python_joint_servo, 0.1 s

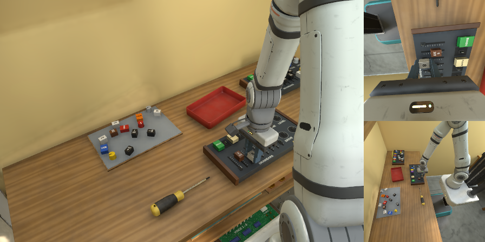R joints 31 26 137 0 17 -120, 362 -180 915, 0 0 -100, 100 -2 0, 25. Torso joints 567. Base. Camera 3 267 1541, 65 -38 -66, -55 -83 -6
arm.servo_j([0.538, 0.449, 2.398, 0.000, 0.292, -2.093])
arm.gripper.move(0.025)
torso.move(0.567)
base.move(0.000, 0.000, 0.000)

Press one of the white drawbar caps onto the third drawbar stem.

arm.servo_j([0.537, 0.476, 2.399, 0.000, 0.263, -2.092])
arm.gripper.move(0.000)
